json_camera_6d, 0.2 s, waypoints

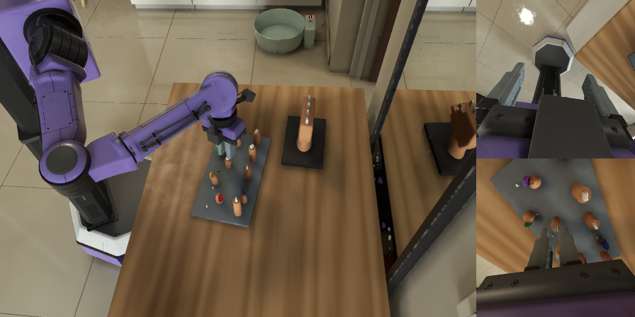R -29 -20 1010, 6 59 81, 83 42 -37, 16. L -186 -582 1066, 6 59 81, 40 73 -56, 94. Base. Camera 1716, -6 -59 -81
{"right": {"position": [-0.029, -0.020, 1.010], "rotation": [0.554, -0.689, 0.466, 0.830, 0.420, -0.366], "gripper": 0.016}, "left": {"position": [-0.186, -0.582, 1.066], "rotation": [0.914, -0.357, 0.194, 0.402, 0.726, -0.558], "gripper": 0.094}, "base": [0.000, 0.000, 0.000]}

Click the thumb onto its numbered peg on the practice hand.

{"right": {"position": [-0.028, -0.011, 1.023], "rotation": [0.557, -0.688, 0.465, 0.829, 0.422, -0.367], "gripper": 0.007}, "left": {"position": [-0.186, -0.582, 1.065], "rotation": [0.914, -0.357, 0.194, 0.402, 0.726, -0.558], "gripper": 0.094}, "base": [0.000, 0.000, 0.000]}
